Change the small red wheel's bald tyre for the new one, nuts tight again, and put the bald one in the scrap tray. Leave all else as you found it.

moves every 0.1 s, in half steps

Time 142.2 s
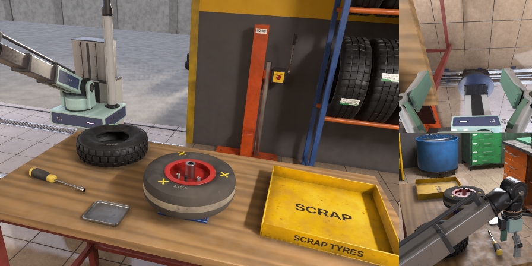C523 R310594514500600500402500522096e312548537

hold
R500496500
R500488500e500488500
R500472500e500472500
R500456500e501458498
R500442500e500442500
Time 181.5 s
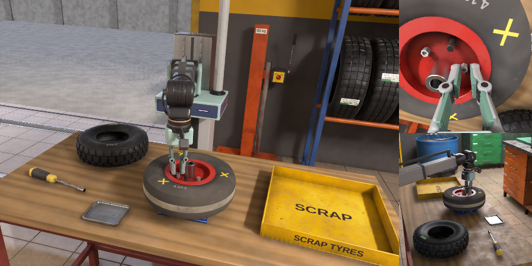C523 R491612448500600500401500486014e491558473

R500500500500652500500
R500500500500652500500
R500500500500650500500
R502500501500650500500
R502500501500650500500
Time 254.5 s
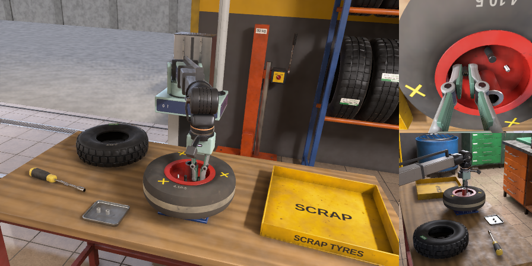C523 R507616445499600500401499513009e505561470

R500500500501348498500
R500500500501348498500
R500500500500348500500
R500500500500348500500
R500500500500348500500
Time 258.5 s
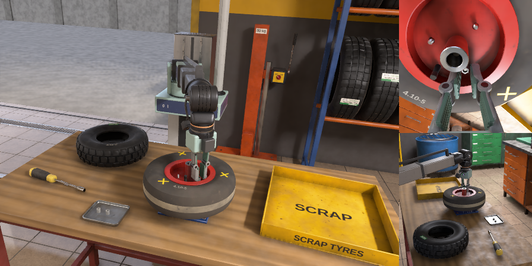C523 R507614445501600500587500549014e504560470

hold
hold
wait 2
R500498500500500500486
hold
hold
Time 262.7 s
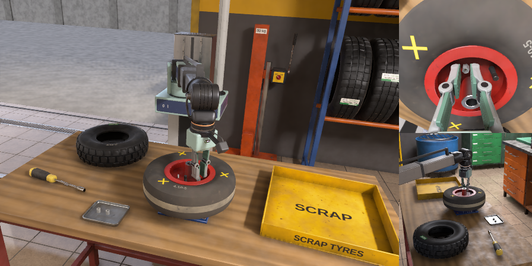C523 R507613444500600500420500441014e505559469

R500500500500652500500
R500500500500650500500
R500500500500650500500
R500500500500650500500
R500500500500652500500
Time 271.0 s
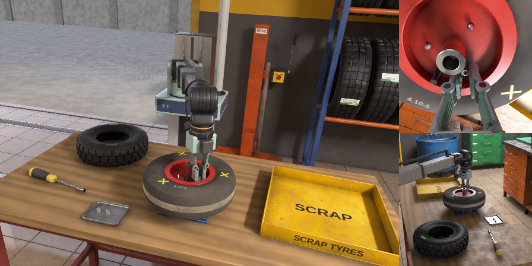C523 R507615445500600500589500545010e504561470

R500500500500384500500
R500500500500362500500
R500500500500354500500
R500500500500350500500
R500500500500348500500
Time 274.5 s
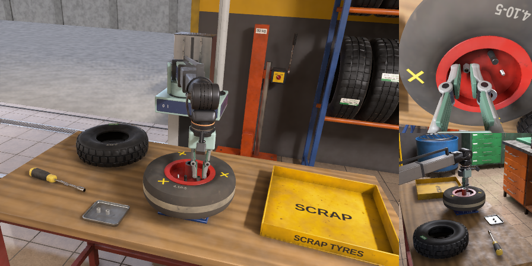C523 R508612445500600500400500510014e505559469

R500500500500650500500
R500500500500650500500
R500500500500650500500
R500500500500652500500
R500500500500652500500
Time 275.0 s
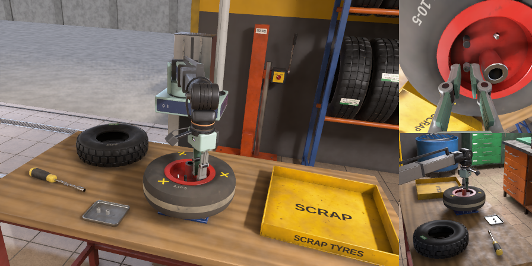C523 R508612445500600501459499591014e505559469

R500500500500652500500
R500500500500650500500
R500500500500650500500
R497500501500650500500
R497506501500634500500
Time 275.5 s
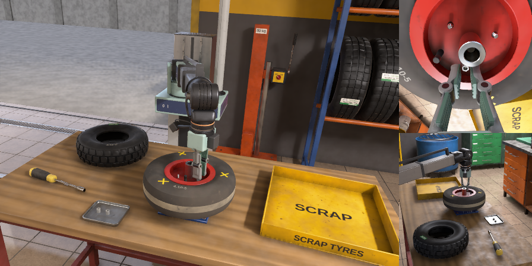C523 R508612445500600500558499581014e505559469

R497514503499608502500
R499516502499572502500
hold
R500504500500516500500
hold
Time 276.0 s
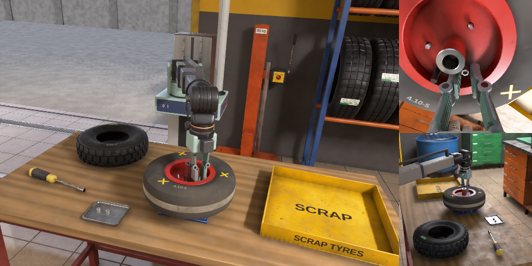C523 R507614445500600500590500543014e505560470

hold
hold
R500500500500500500486
hold
hold
hold
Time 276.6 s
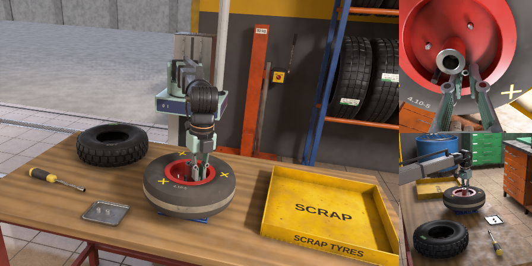C523 R507614445500600500591500542010e504560470

hold
hold
R500500500500490500500
R500500500500448500500
R500500500500404500500
R500500500500370500500
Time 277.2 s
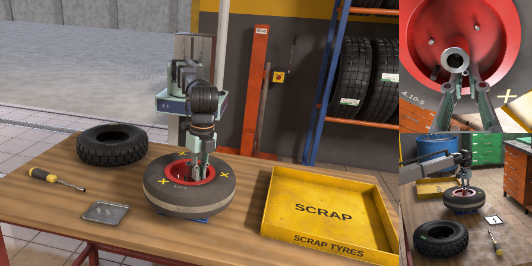C523 R507614445500600500584500554010e504560470

R500500500500356500500
R500500500500352500500
R500500500500350500500
R500500500500350500500
R500500500500348500500
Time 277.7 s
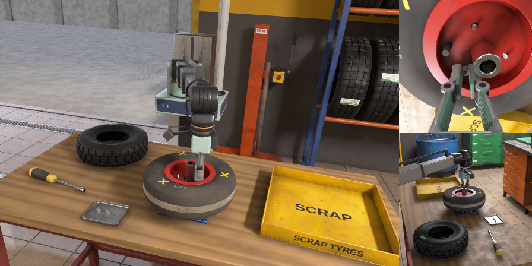C523 R507614445500600500490500600010e505560470

R500500500500348500500
R500500500500348500500
R500500500500350500500
R498500499501348498500
R499500497501348496500
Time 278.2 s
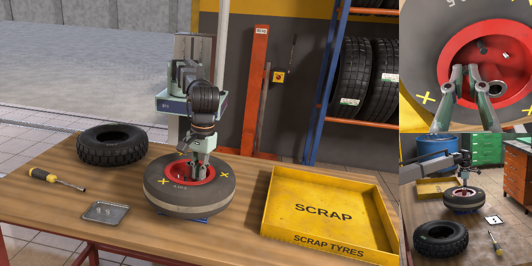C523 R507614445499600500414499551009e505560470

R499500497501348498500
R501500498500350500500
R501500498499348497500
R501500498498350499500
R501500498498348499500
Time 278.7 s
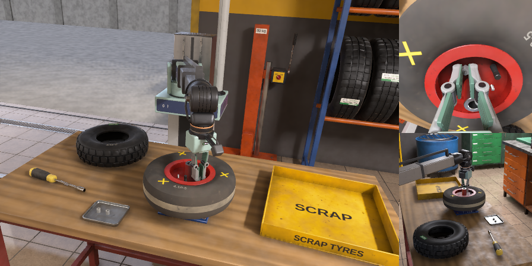C523 R507614445500600500413500450009e504560470

R501500498500348500500
R501500498500360500510
R503500499500400500505
hold
hold
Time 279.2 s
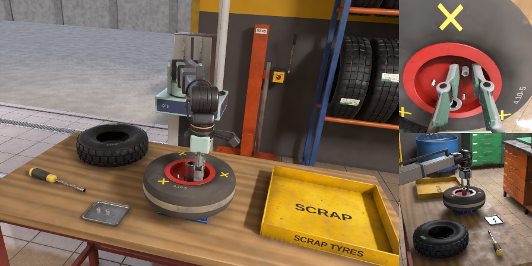C523 R507614445500600500489500401019e505560470

hold
hold
hold
hold
R500498500500506500500
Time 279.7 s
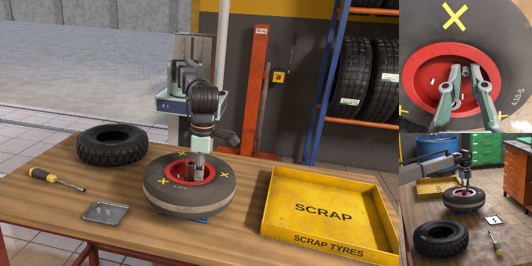C523 R507614445500600500491500400014e505560470

R500490500500528500500
R501484498500560500500
R501486498500596500500
R503492499500624500500
R503498499500640500500
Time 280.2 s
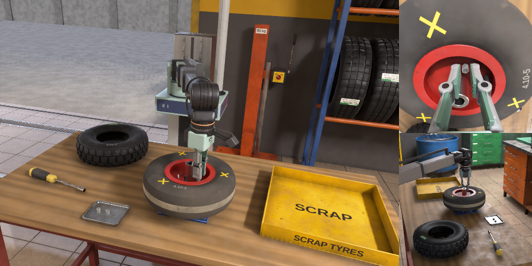C523 R507612445500600500450500414014e505558469

R501500498500648500500
R500500500500650500500
R500500500500652500500
R500500500500652500500
R500500500500650500500
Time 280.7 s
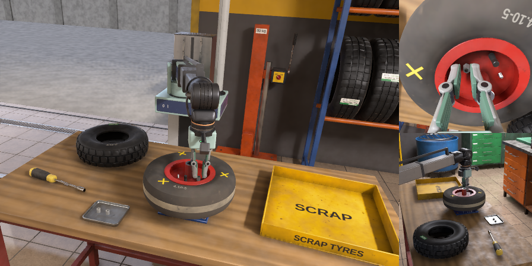C523 R508612445500600500401500489014e505558469

R500500500500650500500
R500500500500650500500
R500500500500652500500
R500500500500652500500
R500500500500652500500
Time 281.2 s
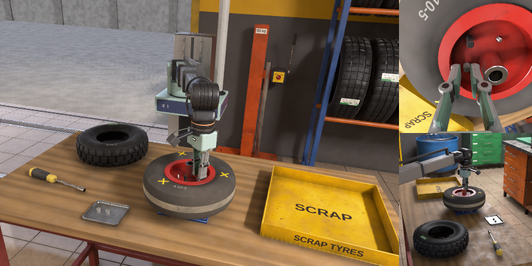C523 R508612445500600500449500586014e505558469

R500500500500650500500
R500500500500650500500
R500500500500650500500
R497500501500652500500
R497502501500646500500
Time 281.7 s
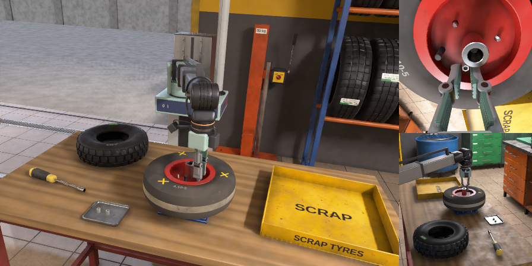C523 R508612445500600500549500587014e505558469

R497510501500622500500
R499516502500590500500
R499514502500554500500
hold
hold
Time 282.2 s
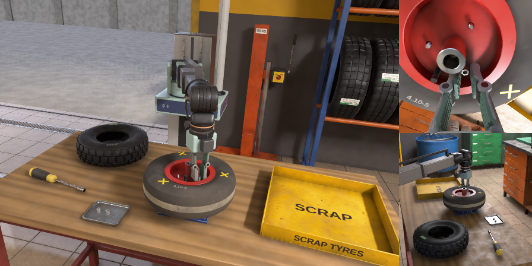C523 R507614445500600500590500543014e504560470

hold
hold
R500500500500500500486
hold
hold
hold
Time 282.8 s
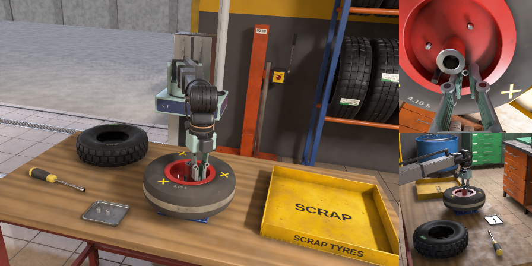C523 R507614445500600500591500542010e504560470

hold
R500500500500470500500
R500500500500426500500
R500500500500384500500
R500500500500362500500
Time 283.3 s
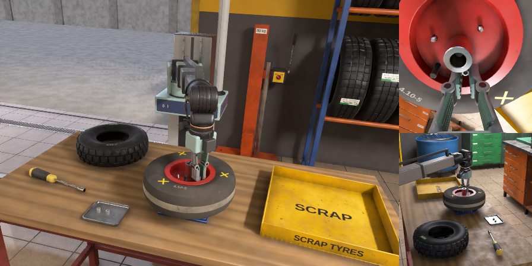C523 R507614445500600500579500561010e504560470

R500500500500352500500
R500500500500350500500
R500500500500350500500
R500500500500350500500
R500500500500348500500
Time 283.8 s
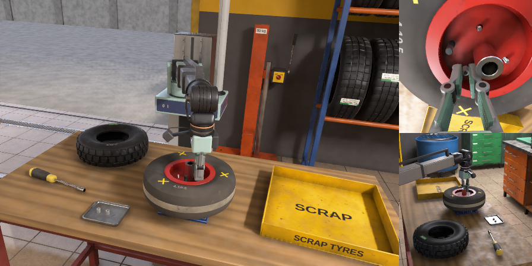C523 R507614445500600500480500598010e505560470

R500500500500348500500
R500500500500348500500
R500500500500350500500
R500500500501348498500
R500500500501350498500
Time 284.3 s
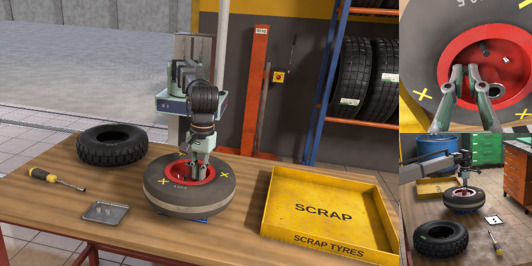C523 R507614445499600500405499531009e505560470

R500500500501348498500
R500500500500348500500
R500500500500348500500
R500500500500350500500
R500500500500350500500
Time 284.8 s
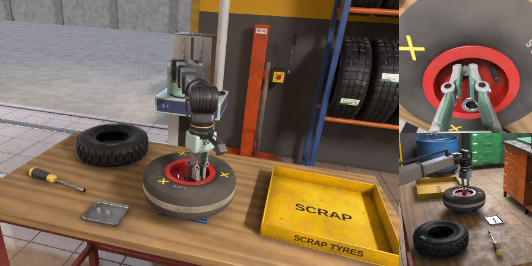C523 R507614445500600500426500433009e504560470

R500500500500350500510
R500500500500378500505
R500500500500422500500
hold
hold
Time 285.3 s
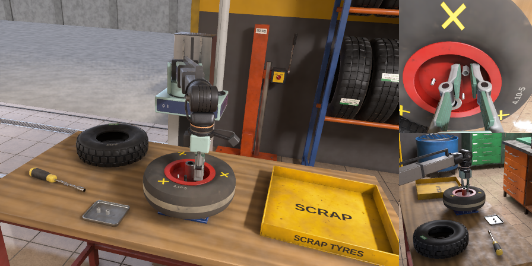C523 R507614445500600500489500401014e504560470

R500494500500514500500
R503486499500544500500
R503484499500580500500
R503490497500612500500
R503496499500634500500
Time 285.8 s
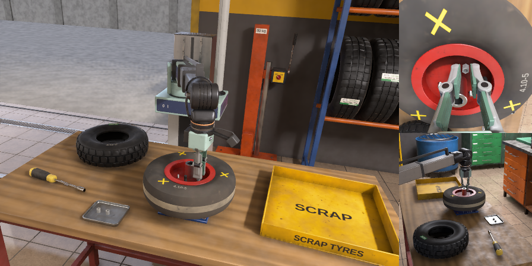C523 R507612445500600500458500409014e505558470

R501500498500646500500
R500500500500650500500
R500500500500650500500
R500500500500650500500
R500500500500650500500
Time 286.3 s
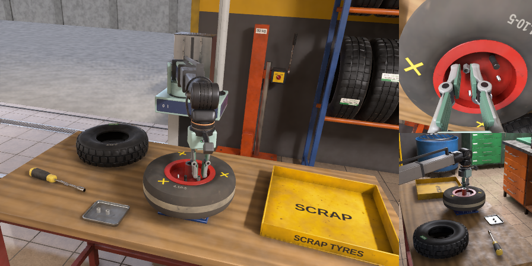C523 R507612445500600500401500489014e505558469

R500500500500652500500
R500500500500652500500
R500500500500652500500
R500500500500650500500
R500500500500650500500
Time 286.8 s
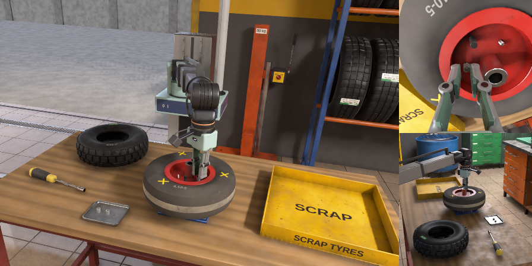C523 R508612445500600500441500580014e505558469

R500500500500650500500
R500500500500652500500
R500500500500652500500
R500500500500652500500
R497500501500650500500
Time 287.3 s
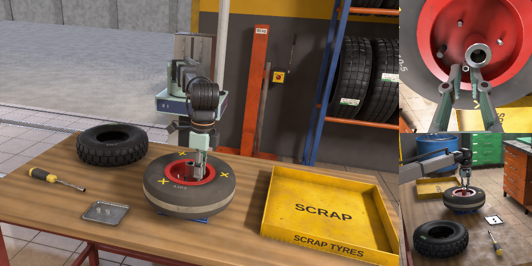C523 R508612445500600500540500592014e505558469

R497506501500634500500
R497512501500608500500
R499516502498572499500
hold
R499506502500516500500
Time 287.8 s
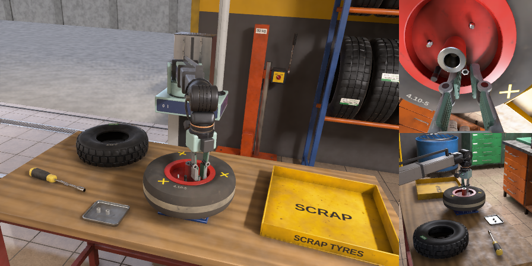C523 R507614445500600500590500544014e504560470

hold
hold
hold
R500500500500500500486
hold
hold
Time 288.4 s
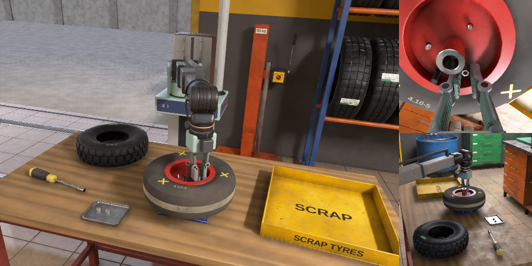C523 R507614445500600500591500542014e504560470

hold
hold
hold
R500500500500490500500
R500498500500452500500
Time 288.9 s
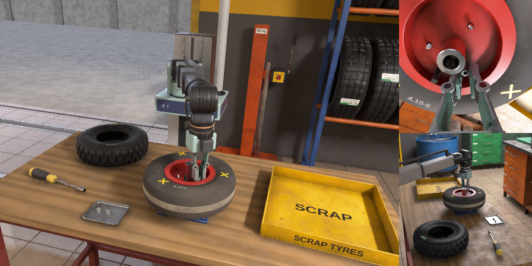C523 R507614445500600500590500543010e504560470

R500498500500410500500
R500498500500378500500
R500498500500364500500
R500498500500360500500
R500498500500360500500
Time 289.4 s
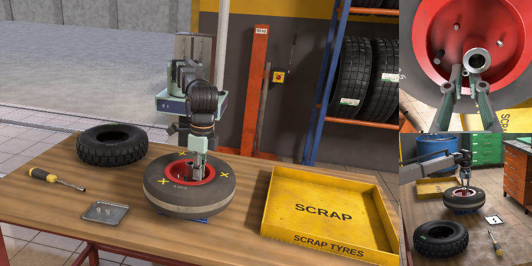C523 R507614445500600500527500596010e504560470

R500498500500358500500
R500498500500358500500
R502498501500358500500
R500498500500358500500
R500498500501358498500
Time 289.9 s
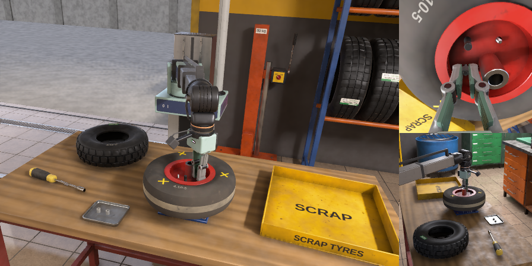C523 R507614445500600500435500576009e505560470

R500498500500358500500
R500498500501358498500
R500500500501358498500
R500500500501360498500
R500500500501368498510
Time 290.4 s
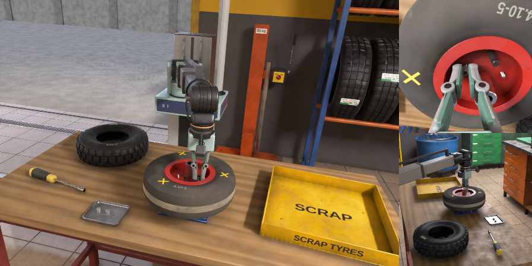C523 R507614445500600500401500488009e505560470

R501500498500406500505
hold
R500500500500480500500
R500498500500500500500
R500490500500528500500
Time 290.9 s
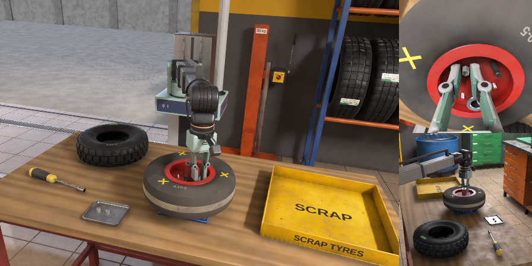C523 R507614445500600500409500459014e505560470

R501484498500560500500
R503486499500594500500
R503492499500618500500
R503498499500632500500
R501500498500638500500
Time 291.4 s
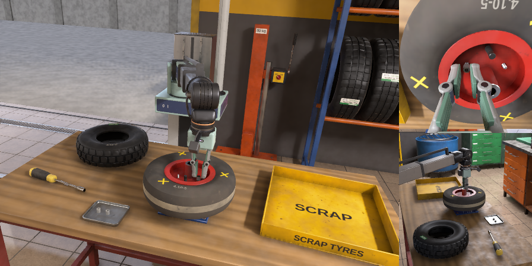C523 R508612445500600500404500527014e505558469

R500500500500640500500
R500500500500640500500
R500500500500640500500
R500500500500640500500
R500500500500640500500
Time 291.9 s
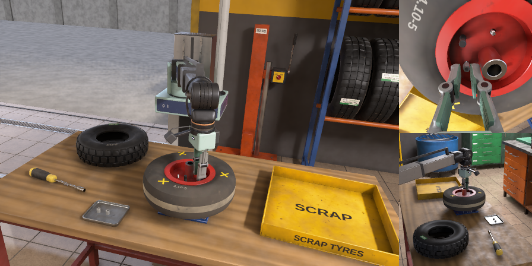C523 R508612444500600500468500595014e505558469

R500500500500640500500
R500500500500640500500
R500500500500640500500
R497500501500640500500
R497502501500634500500
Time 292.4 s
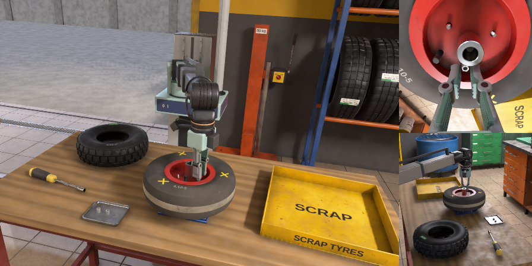C523 R508612445500600500552500585014e505558469

R497508501500614500500
R497514501500586500500
R499514502500552500500
R499510502500526500500
hold
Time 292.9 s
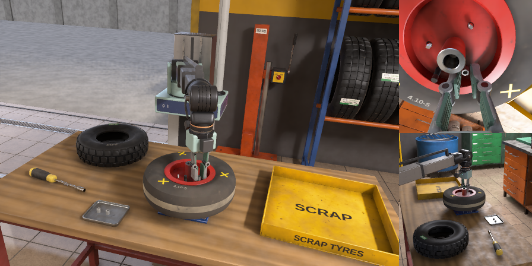C523 R507614445500600500590500543014e504560470

hold
hold
R500498500500500500486
hold
hold
hold
